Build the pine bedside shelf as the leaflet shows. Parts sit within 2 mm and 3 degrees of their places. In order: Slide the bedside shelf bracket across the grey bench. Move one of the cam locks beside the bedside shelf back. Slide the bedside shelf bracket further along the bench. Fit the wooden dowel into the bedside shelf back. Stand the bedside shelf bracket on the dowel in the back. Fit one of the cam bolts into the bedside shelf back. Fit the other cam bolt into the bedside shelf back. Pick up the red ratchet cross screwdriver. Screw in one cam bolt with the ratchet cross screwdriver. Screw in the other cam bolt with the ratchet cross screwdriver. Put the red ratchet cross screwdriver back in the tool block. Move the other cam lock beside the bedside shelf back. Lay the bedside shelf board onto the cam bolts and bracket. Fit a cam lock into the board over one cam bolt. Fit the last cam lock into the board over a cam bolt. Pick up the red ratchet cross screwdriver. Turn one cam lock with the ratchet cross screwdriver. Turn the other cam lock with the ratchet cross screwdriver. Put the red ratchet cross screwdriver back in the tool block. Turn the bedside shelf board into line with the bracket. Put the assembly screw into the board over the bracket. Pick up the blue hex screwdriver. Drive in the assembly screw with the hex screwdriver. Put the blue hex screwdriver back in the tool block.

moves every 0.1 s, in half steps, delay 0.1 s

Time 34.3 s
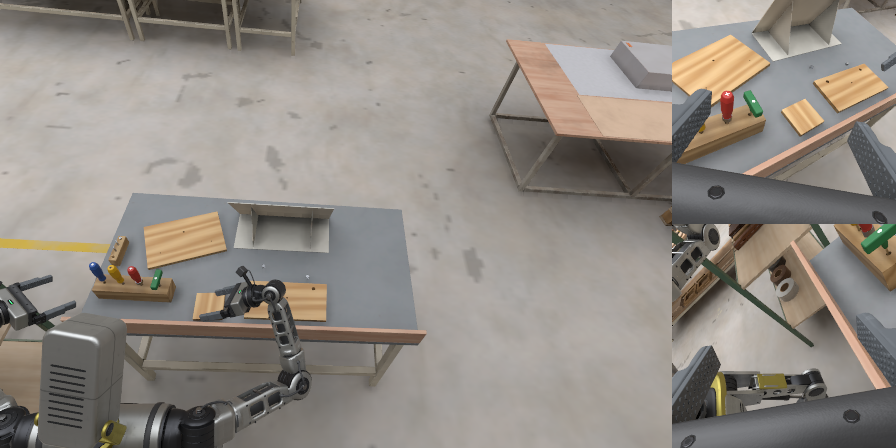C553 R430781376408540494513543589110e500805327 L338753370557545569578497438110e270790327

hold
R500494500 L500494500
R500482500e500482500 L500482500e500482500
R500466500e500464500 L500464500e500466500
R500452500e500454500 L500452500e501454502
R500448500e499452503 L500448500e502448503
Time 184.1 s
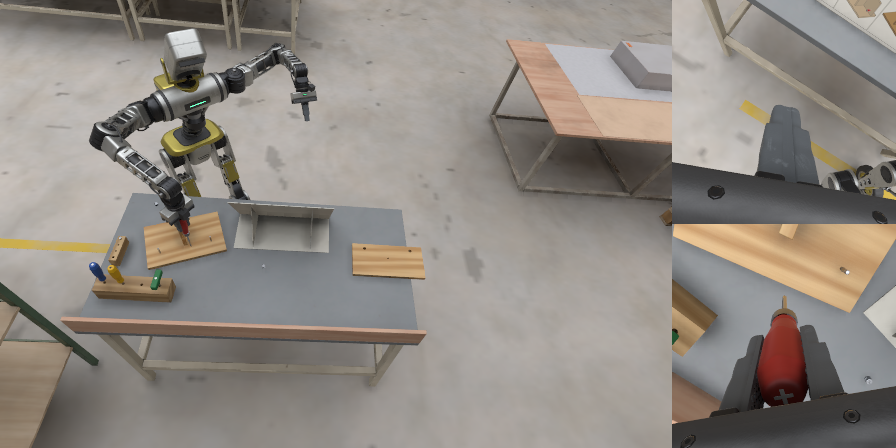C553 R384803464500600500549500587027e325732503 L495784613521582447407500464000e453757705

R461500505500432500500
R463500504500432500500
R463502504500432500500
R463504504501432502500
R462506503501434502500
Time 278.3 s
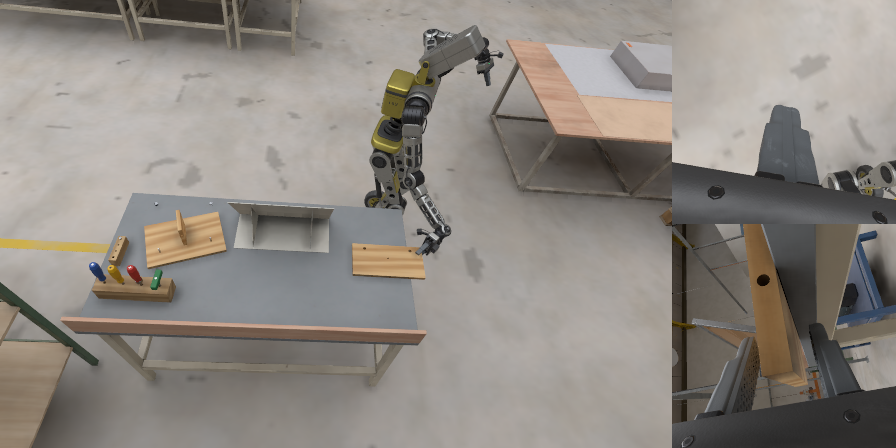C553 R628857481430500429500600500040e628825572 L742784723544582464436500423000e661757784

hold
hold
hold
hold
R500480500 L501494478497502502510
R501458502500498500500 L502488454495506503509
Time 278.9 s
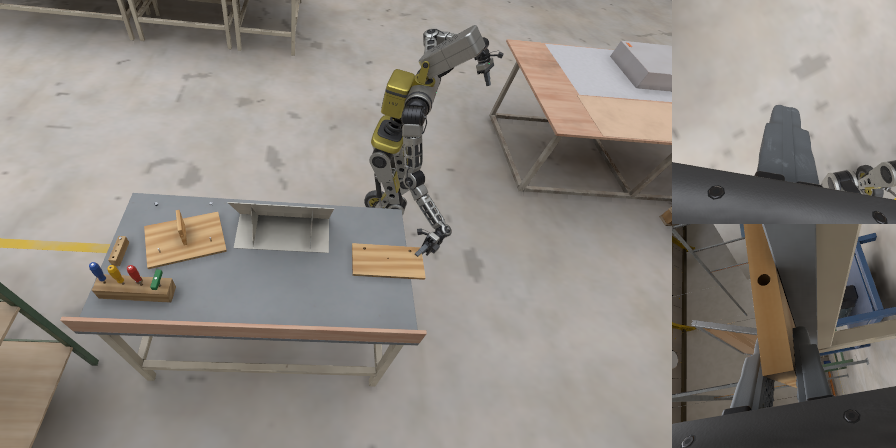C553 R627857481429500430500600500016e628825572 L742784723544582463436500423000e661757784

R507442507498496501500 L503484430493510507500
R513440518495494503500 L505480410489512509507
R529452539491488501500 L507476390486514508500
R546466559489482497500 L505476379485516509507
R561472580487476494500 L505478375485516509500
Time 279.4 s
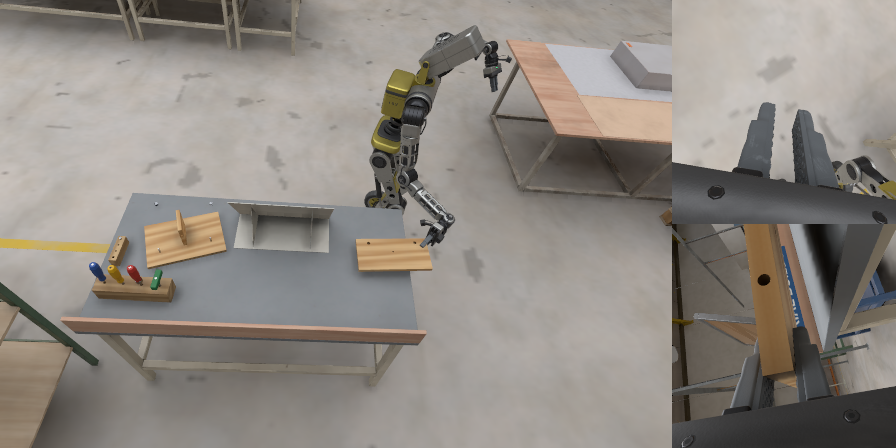C553 R632845487435502424505600499016e622830580 L743778699534581451429488431023e678758779

R571470592483470492500 L507482375485516509507
R577472598480466491500 L507484378485516509500e589504435
R582472598479464489500 L504488385485514509504e577500434
R585472595478460488500 L504492404486512508500e560502441
R587474594477458486500 L503498425490510506500e544504449
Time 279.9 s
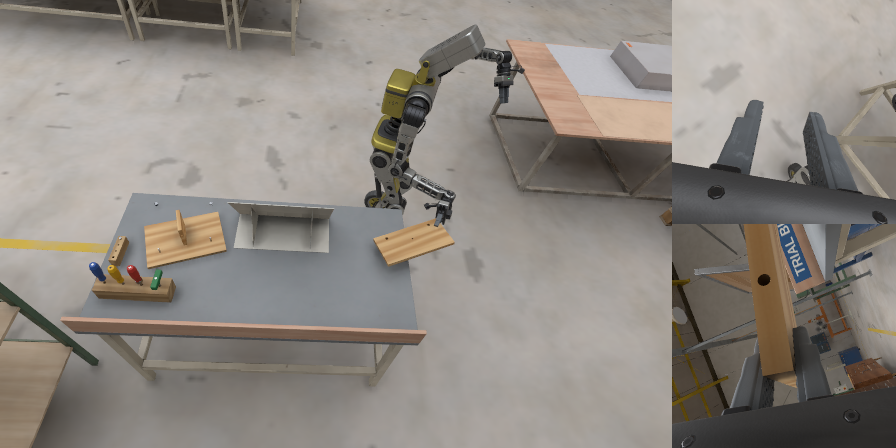C553 R652838512460497408519597489016e613834599 L745774667518576437422473444034e704760763

R590474595476456484500 L503498444493508504500
R594474595475454483500 L501498457495506503506
R597476595472452482500 L502500450493506504500
R597476595472450482500 L503500432490508506503
R598478597472448482500 L504504408488512507500
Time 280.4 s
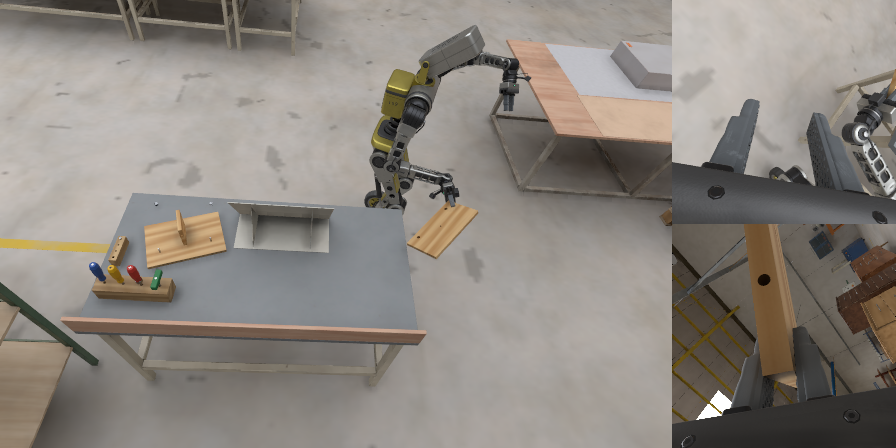C553 R676832539499481402543589483016e606834607 L746774651510572431419465452043e713761752

R598476597471446480500 L505506391486514508500
R597474600470446479500 L505508379485514509500
R597474600469446477500 L506512376485516509500
R595474604471444476500 L506516376485516509500
R593472605471444476500 L505518379485514509500
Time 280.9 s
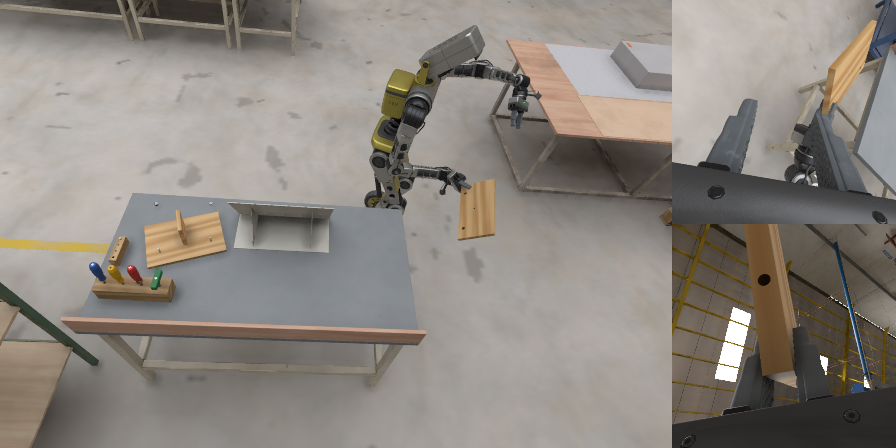C553 R701826566539456419567574492016e609834602 L748776620493563422417453469043e724765728

R588468608471446476500 L504518389485514509500
R579466609472450477500 L505518405486512508500
R563464602477460481500 L503516430490508506500
R545464592483468484500 L503510451493506504500
R530466571487478487500e532496510 L501504476
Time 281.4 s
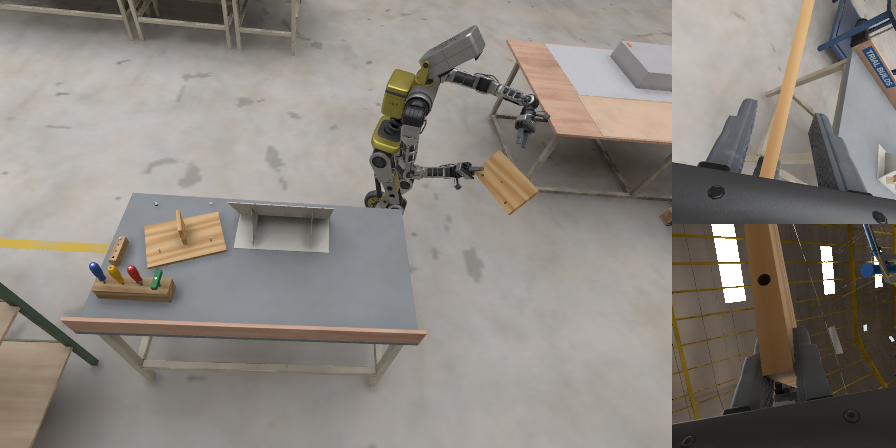C553 R721818595557433452579560511016e623834597 L749781595480553417419444484043e725770702

R519474549490488492500e522498512
R509484525
R504492510496498498500
hold
R500498500495500496500
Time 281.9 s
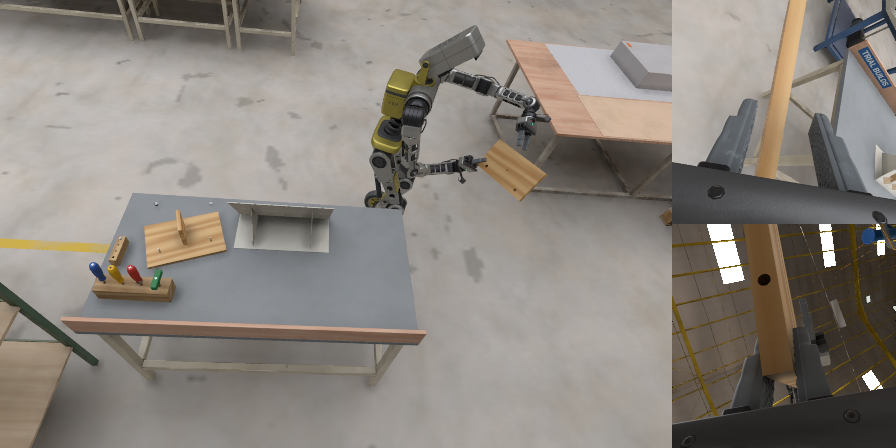C553 R724814604558429460580557516016e628833599 L749781593479552417419443485043e724771698

hold
hold
L497508488
R500496500494500499500 L493516474
L490524464
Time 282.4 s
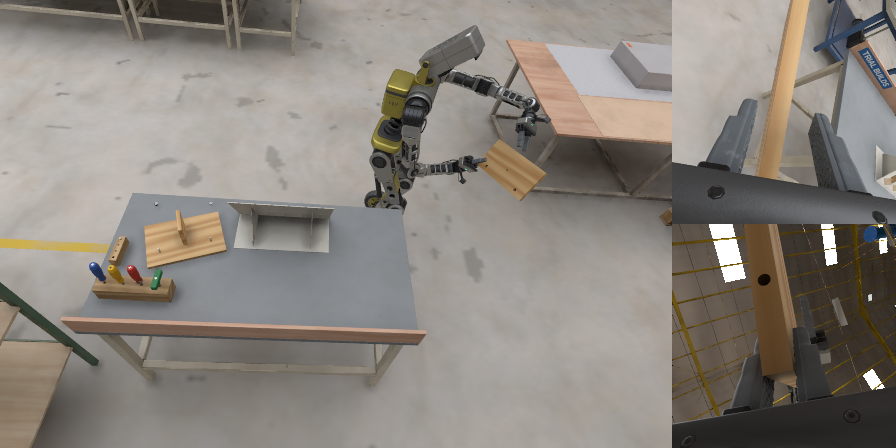C553 R724814604558429460581557516016e628833599 L749782591479552417419443485043e724771697

L491524463502500499500
R498498501 L491522466
L491518470
L493518474
L493514478
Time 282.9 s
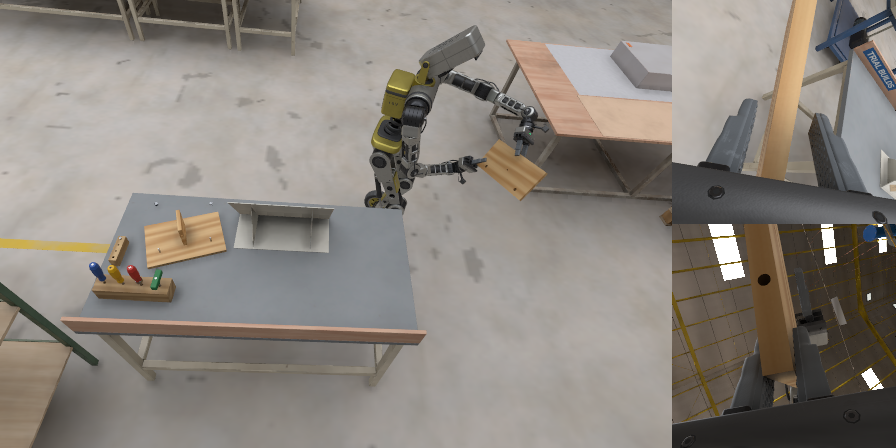C553 R724814604558428461581557515016e628833599 L746788582479553418419444485043e722772689

R500496500 L496508486
hold
hold
L499498503500500500460
L499500503500500500460
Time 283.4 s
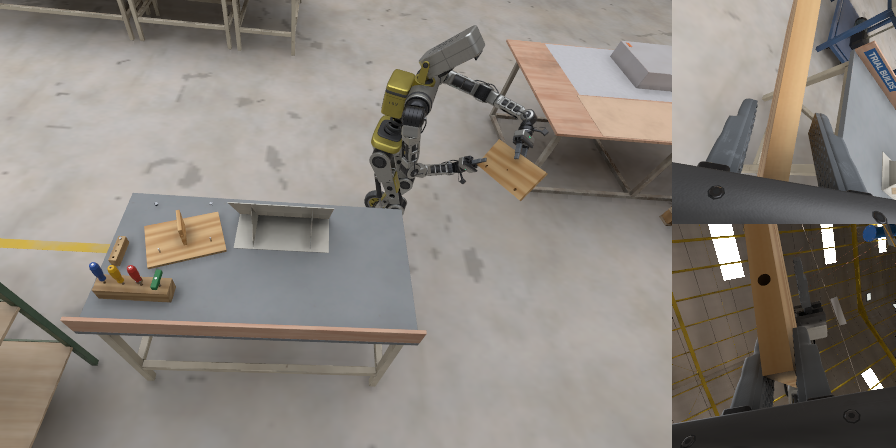C553 R724814604558429461581557515016e628833599 L746790579479553418419444485043e721773686

L500500500500500500460
hold
R500496500496500498500
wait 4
R499498503500500500528
hold
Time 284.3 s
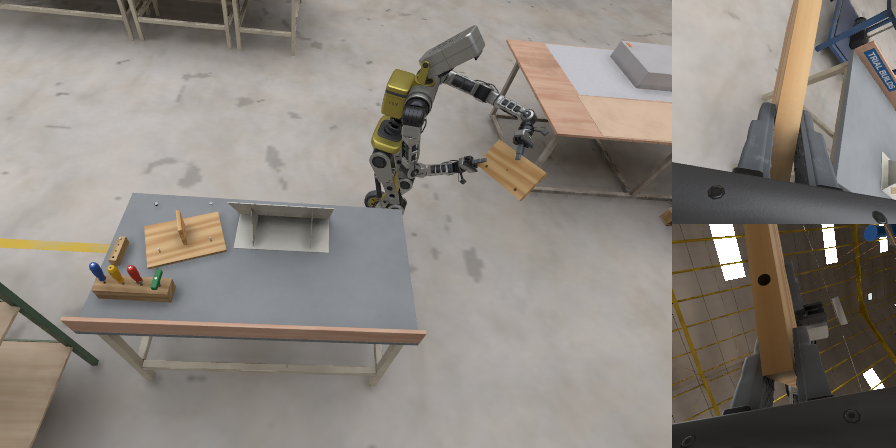C553 R724814604558428461581557515016e628833599 L746790579479553418419443485016e721773686

hold
R499502498497500499500
R492510505
R481524514
R471540518497500502500
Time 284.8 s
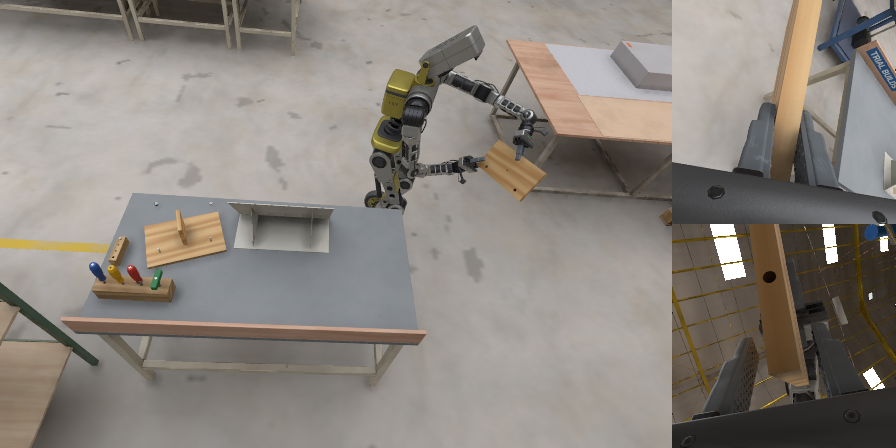C553 R724814604557428461581557515044e628833599 L746790579479553418419444484016e721772686

R467548516492500503500
R475546501483500506500
R492536484472498512500
R506530464459498518500
R514526451448496523500
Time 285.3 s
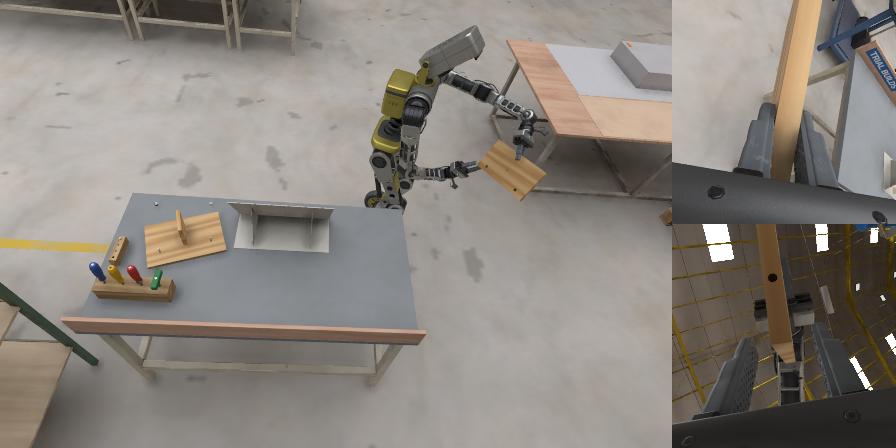C553 R718825605562427470578562508044e624833596 L746790579479553418419444484016e721772686

R520522445443496526503 L501490509
R521516447441494530500 L506478525498502501500
R522512451441492534500 L511462545497504499500
R520504452442492536500 L513448563498504497500
R519498455443492538500e472436398 L510442581499508494500
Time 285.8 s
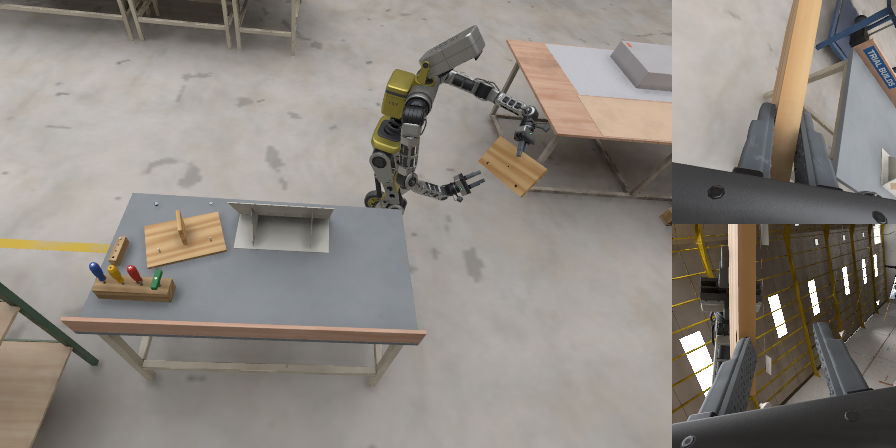C553 R723831592579440510560575474047e619826571 L747786584478553418418444486016e722771690

R519492458447494540500e473426404 L507444599499512491500
R517488459448494542503e475420414 L498454607503514486500
R515482460448494544500 L488468609506516482500
R513478461449498546500 L481482599508518479500
R511476460449500546500 L480494581508518479500
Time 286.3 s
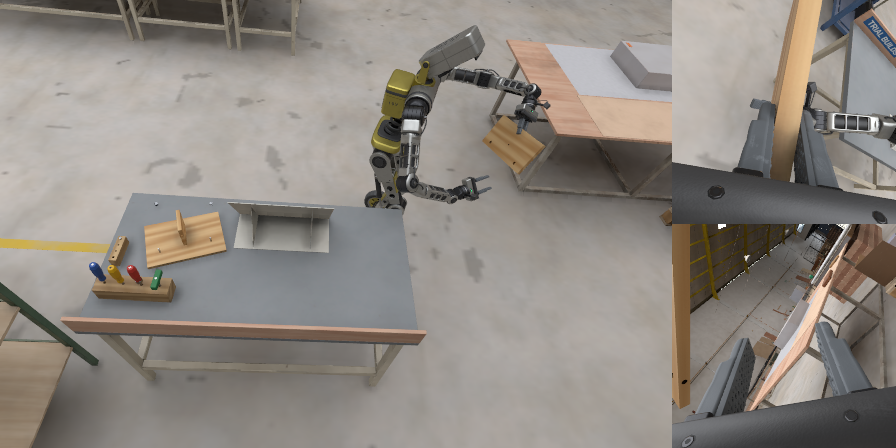C553 R728828580592485536535571439050e613806547 L747773610476558422411454493016e726767711

R510472459450502545500 L480502559507516481500
R506466454450506545500e515392453 L484506543507512484500
R501464452449510546500e518410468 L485508540508512483500
R496462455448512544500e516436481 L480512548511516476500
R494460457449514539500 L476516548513520471500
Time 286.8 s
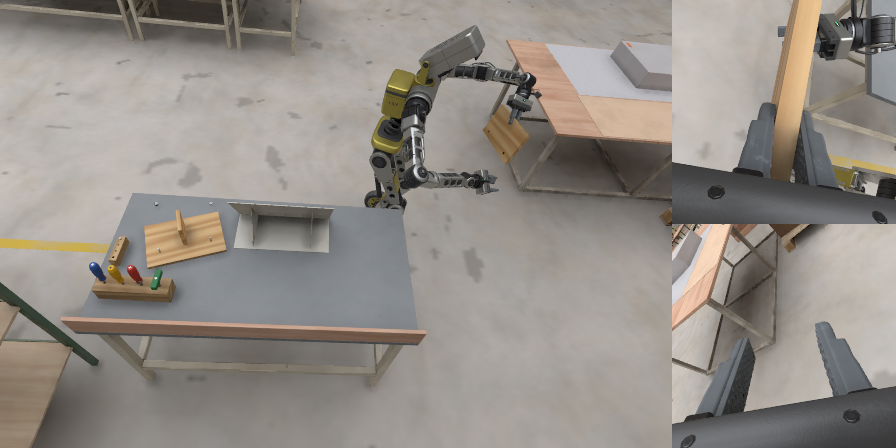C553 R730820569588540526508543410050e615780533 L742774626478568430404472503016e724765724

R491462456453516531500 L474520545514522465500
R490468461461516524500 L477518535513520468500
R491476470470514516500 L484512524511516476500
R496484482480508510500 L492508514508510486500
hold
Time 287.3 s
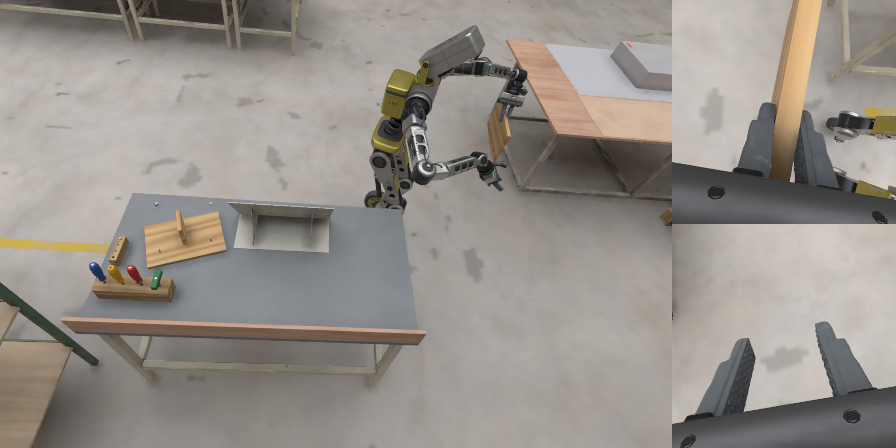C553 R728811559575566494488504401050e621774532 L736779637487581443402498519016e723763731

hold
hold
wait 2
R500502500
hold
hold
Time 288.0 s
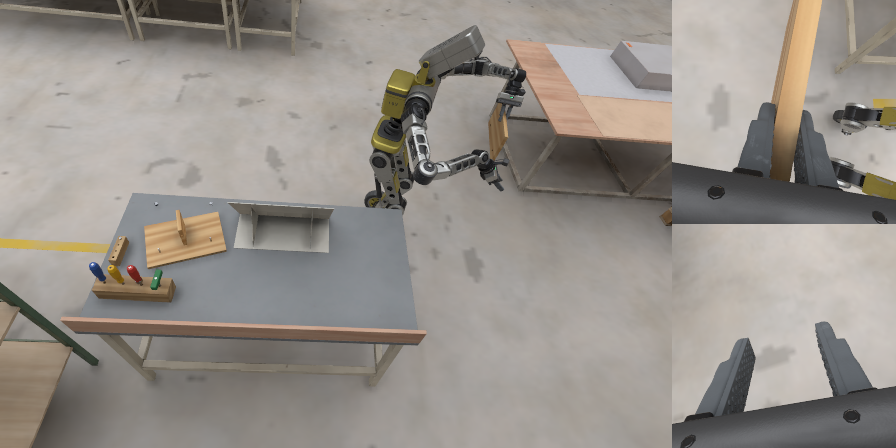C553 R728810558574567491487500401050e622774532 L736780637488582444402500520016e723763731

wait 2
B497500501
B493500502
R498498501 L498496501499500498500 B489500503
B485500504
L498498501 B481500506
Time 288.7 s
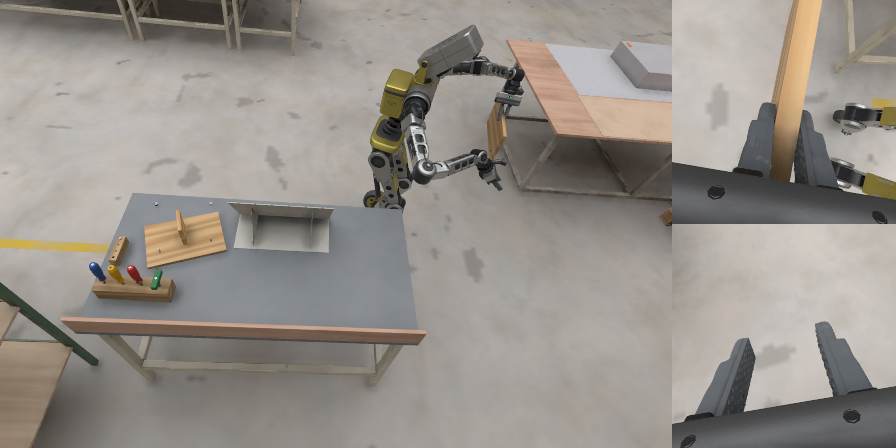C553 R726810559574567491488500401050e620774533 L734780639489582444402500520016e720763733

B478500507
B475500507
B471500508
B467499510
B464499511
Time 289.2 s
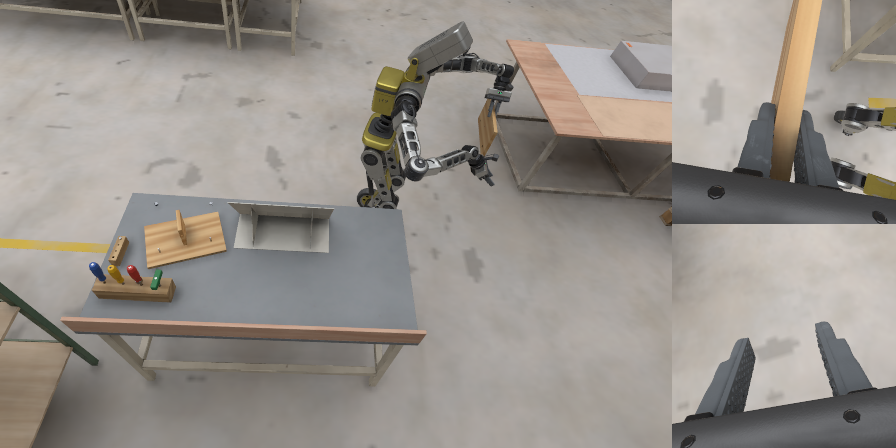C553 R717810566574567493490500400050e611774537 L723780646490582444401500517016e706763739

B461500512
B458500512
B455499513
B452499514
B449499516
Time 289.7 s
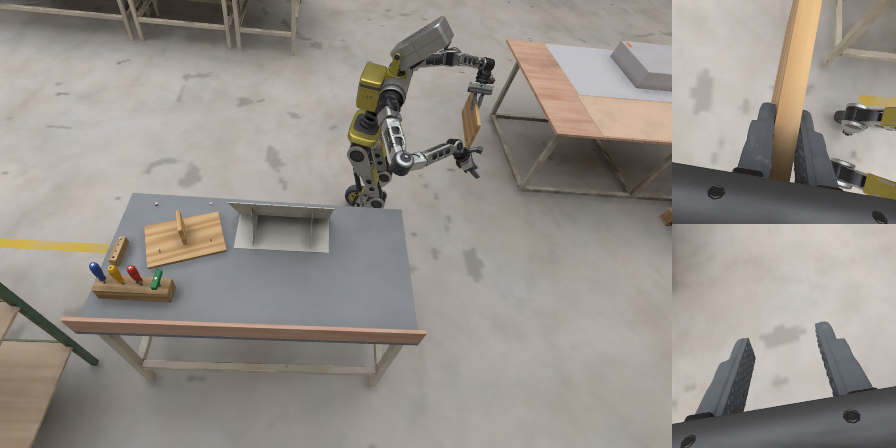C553 R700810577574567496495500400050e596774544 L702780657493582443401500513016e682763750

B446499516
B444499517
B441500517
B439499518
B437499519
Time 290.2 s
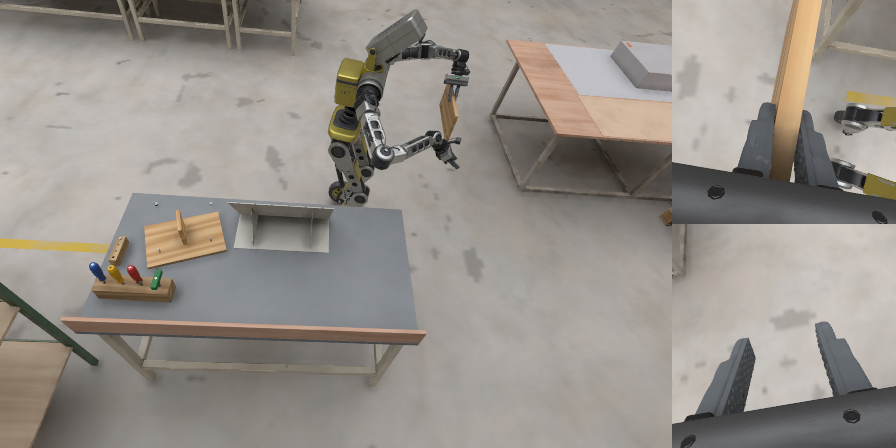C553 R677810591574567501501500400050e575774551 L674780671496582443400500507016e648763763

B435499520
R500500500 B432499520
L499496503 B431499520
B429498521
R500500500 B428498521
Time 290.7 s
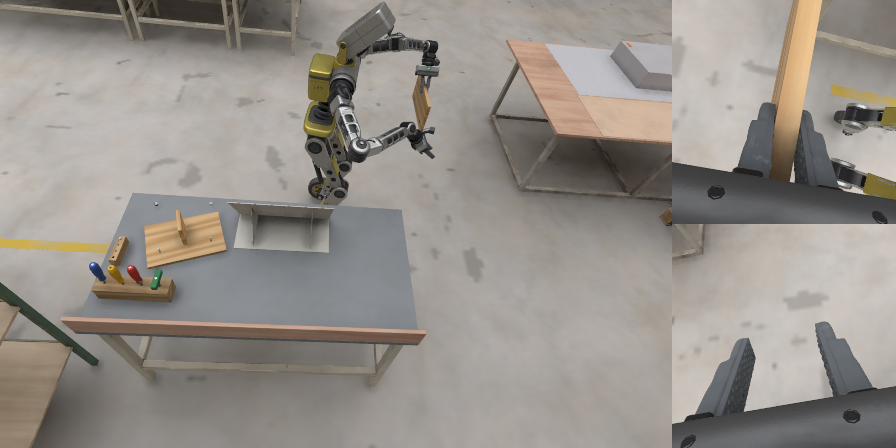C553 R648810606574567506508500400050e550774559 L639780686501582443400500499016e606763775

B427498522
B426499522
B425499522
B424499522
B424498523
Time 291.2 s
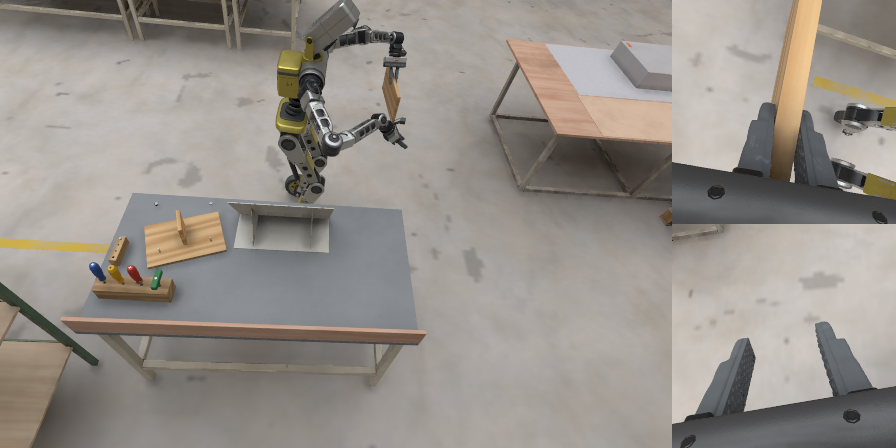C553 R614810621573567512516500401050e520774565 L599780699505582443400500491016e559763785

B424498523
B424498523
B423499523
B424499523
B424498522
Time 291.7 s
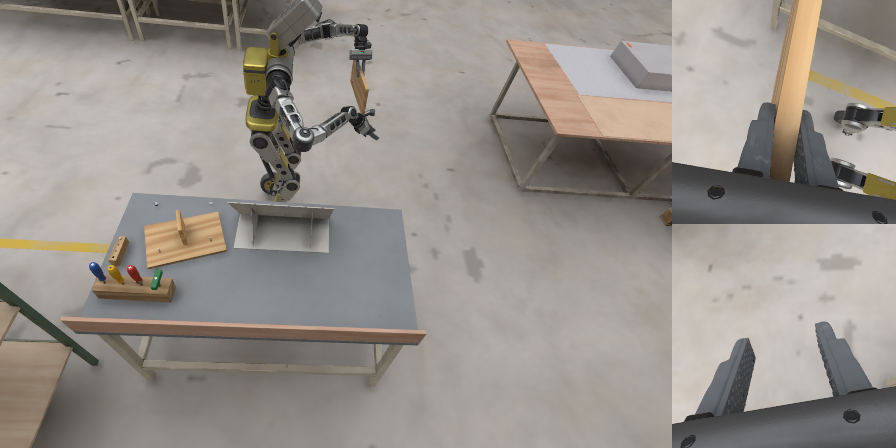C553 R578810632572567519525500403050e489774569 L556780709510582444402500482016e509763792

B425498522
B426498522
B427499522
B427499522
B429499521
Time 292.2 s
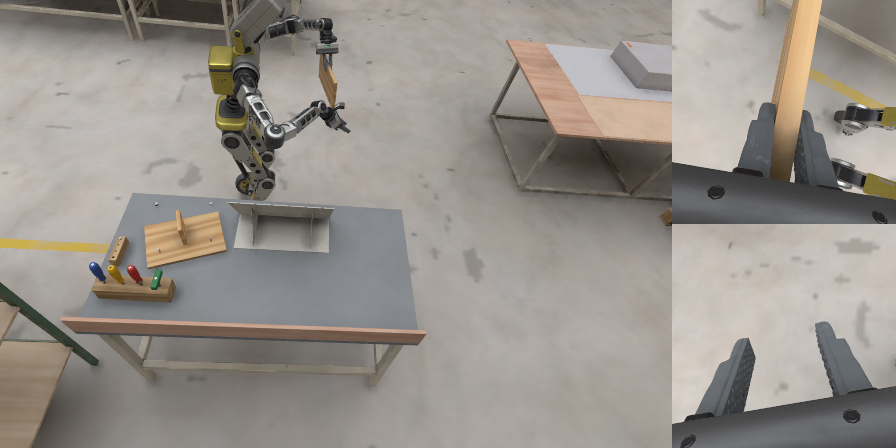C553 R542810641570567525533500406050e459774570 L513780716515582445403500474016e459763794

B431498520
B432499520
B434499520
B436499519
B438499518
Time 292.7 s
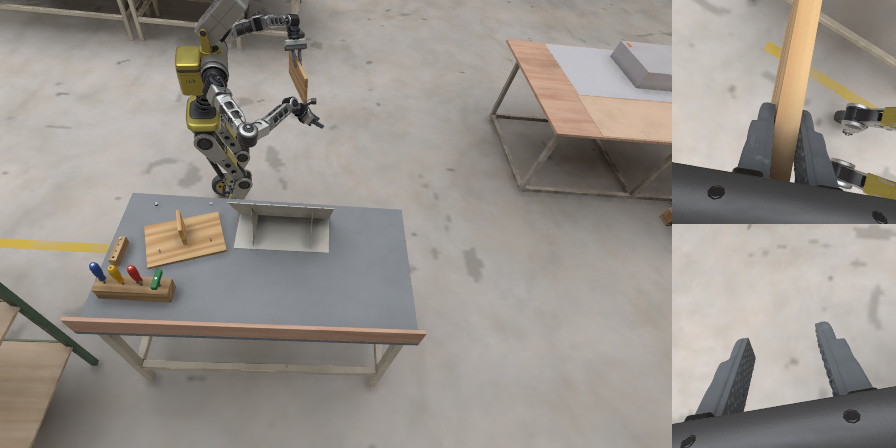C553 R508810646568567530540500408050e430774569 L474779718519582446406500467016e414763792

B440499518
R499500498 L500498500 B443499517
B446499516
B448499515
B451499515
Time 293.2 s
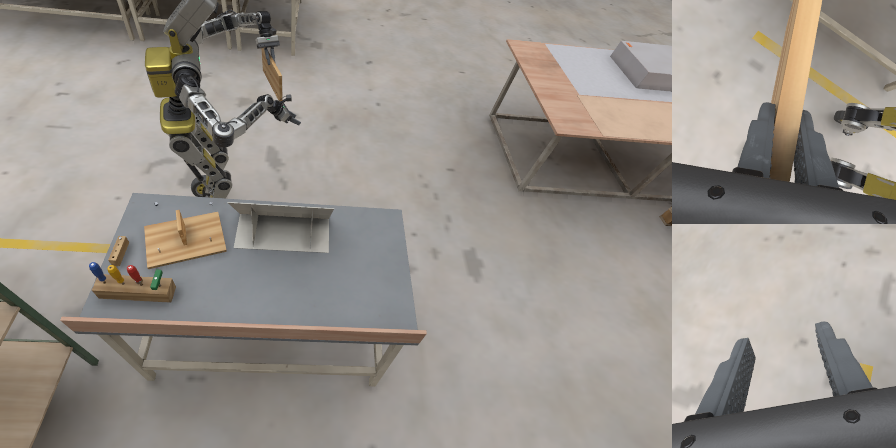C553 R479810648566567534546500411050e406774566 L440779718523582448408500460016e375763787

B454499514
B457500513
B460500512
L500498500 B463500511
B467500510
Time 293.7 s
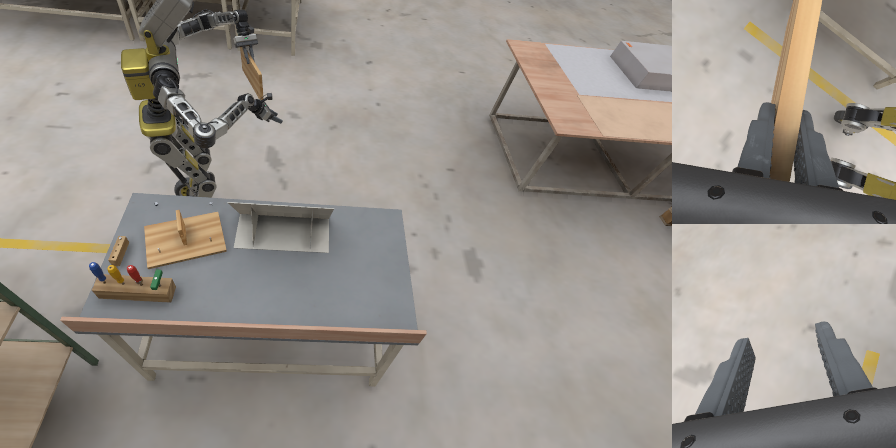C553 R456810648564567538551500414050e388774563 L414780716525582449410500456016e345763782

B470500509
B473499508
B477499507
B481500505
B485500504
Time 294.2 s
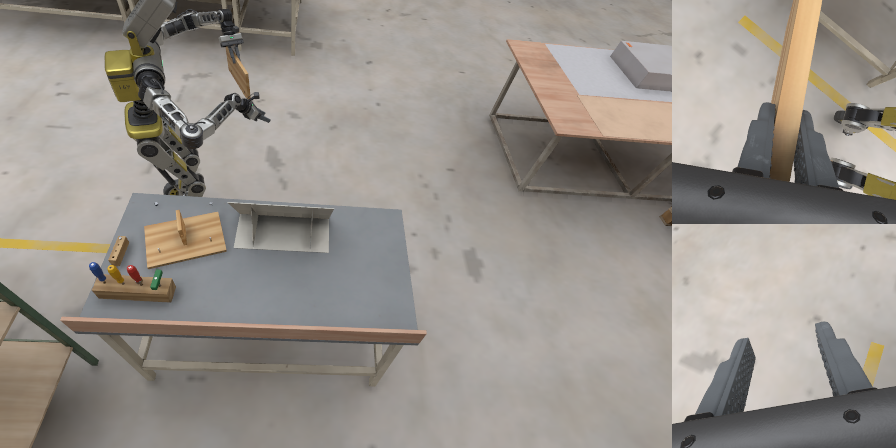C553 R442810648563567540554500416050e376774560 L397780714527582450412500453016e327763778

B488500504
B492500503
B495500501
hold
hold
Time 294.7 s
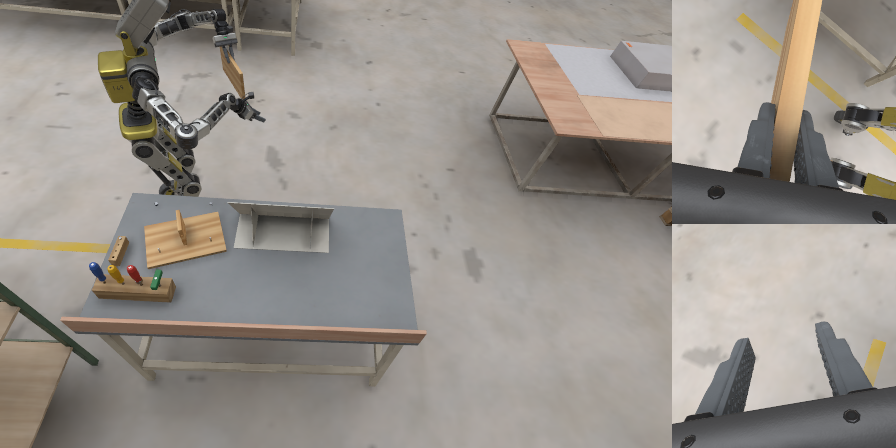C553 R436810647562567541555500416050e372774559 L391780714528582450412500452016e320763776

hold
hold
hold
B500500499
B502500495
B504500489
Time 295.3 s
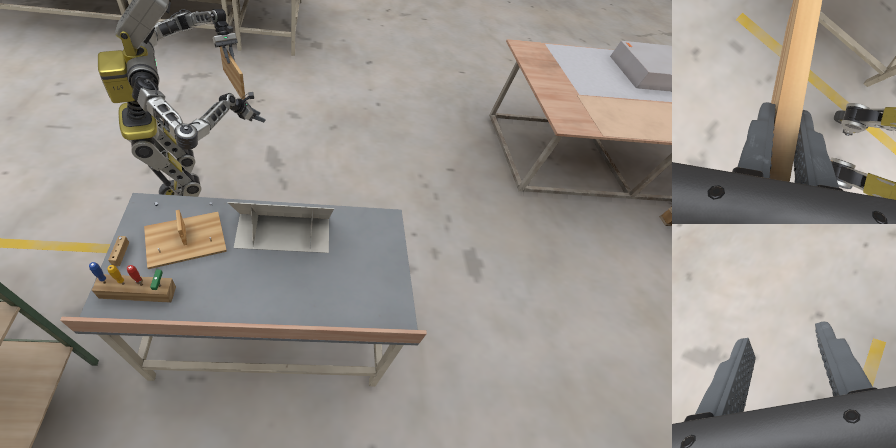C553 R437810647562567541554500416050e372774559 L391780713528582450412500452016e320763776

B505500482
B507500476
R499500498 B509500470
L502498499 B511499464
B513499458
